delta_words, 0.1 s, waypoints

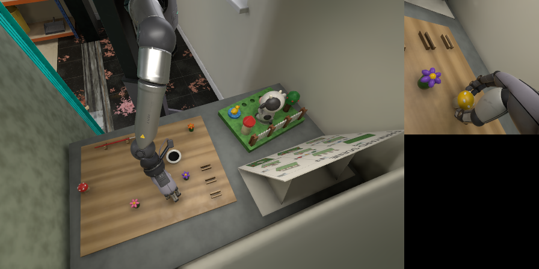R -100 658 187, 0 100 0, 60 0 -80, 35, tips 13 15 104, 20 63 106, 5 63 105, -8 34 56. Base. Camera 702, 1 84 54, 100 -1 0

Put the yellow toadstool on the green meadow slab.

R right 0 tipaway 0 close 9t500504500i500494500m500495500r500500498 B499500500
